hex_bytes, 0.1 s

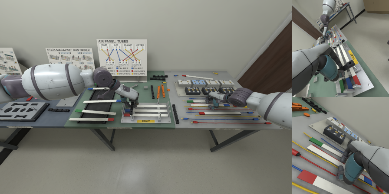R 497 616 469, 0 100 0, 2 0 100, 5, tips 24 39 134, 27 74 135, 9 55 79. L -89 504 383, 1 100 7, -100 1 -2, 4, tips 22 -40 153, 24 -73 154, 9 -55 79. Base. Head 0 48. Camera 1437, 0 74 67, 100 0 0

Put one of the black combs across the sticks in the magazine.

800800800800800800FFF80080080080080080080080080080480280B800800800FFF800800800800800800800800800800800800800800
